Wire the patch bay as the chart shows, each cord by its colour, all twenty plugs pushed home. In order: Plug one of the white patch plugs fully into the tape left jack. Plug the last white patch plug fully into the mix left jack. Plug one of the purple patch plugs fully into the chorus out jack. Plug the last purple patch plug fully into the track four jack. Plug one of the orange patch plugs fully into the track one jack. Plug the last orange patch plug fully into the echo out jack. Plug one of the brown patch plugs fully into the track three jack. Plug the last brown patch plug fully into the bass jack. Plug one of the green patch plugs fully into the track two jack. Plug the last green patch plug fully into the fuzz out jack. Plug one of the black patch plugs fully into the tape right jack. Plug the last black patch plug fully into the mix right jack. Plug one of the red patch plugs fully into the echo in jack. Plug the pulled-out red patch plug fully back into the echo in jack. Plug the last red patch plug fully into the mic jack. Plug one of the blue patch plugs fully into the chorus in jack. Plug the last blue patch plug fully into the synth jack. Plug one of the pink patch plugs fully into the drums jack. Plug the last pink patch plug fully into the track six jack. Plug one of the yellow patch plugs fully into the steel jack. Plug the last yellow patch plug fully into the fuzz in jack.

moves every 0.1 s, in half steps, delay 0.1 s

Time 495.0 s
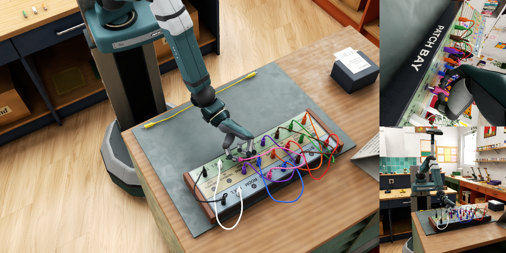C553 R518759407496552415600500496000t518534606i523555607m507545563e464652485

R499506502
R499508502
hold
hold
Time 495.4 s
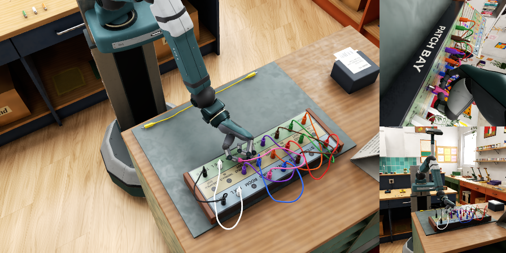C553 R518760407496552414600500496000t518534606i523555607m507545563e464652485

hold
R499498502
R497494500
R496496499
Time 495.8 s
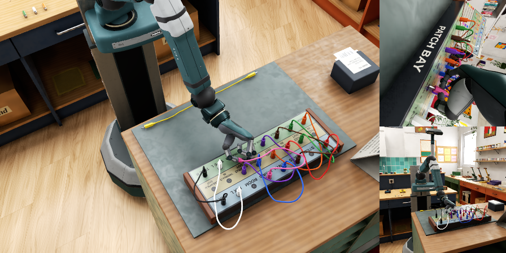C553 R518759407496552415600500496000t518534606i523555607m507545563e464652485

R493498495498502499500
R496502495t504510495i498490493
R497504498
R500506500
